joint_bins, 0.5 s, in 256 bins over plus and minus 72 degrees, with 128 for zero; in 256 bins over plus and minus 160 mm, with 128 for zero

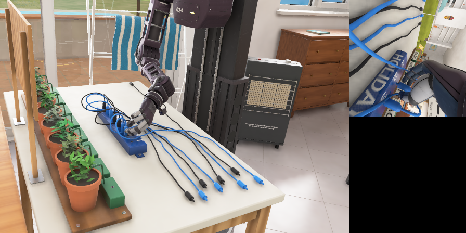R joints 11 6 -66 88 -47 -51 2, 428 90 54, 77 -36 -53, 42 91 0, 19, tips 13 23 104, 20 55 106, 5 55 105, -8 34 55, -18 32 50. Torso joints 771. Base. Camera 1025 857 536, -66 -63 -40, -72 69 9

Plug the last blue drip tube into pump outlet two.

142 139 128 143 189 124 108 62 128 128 128 128 128 128 128 128 128 128 128 128 128 128 128 128 128 128 128
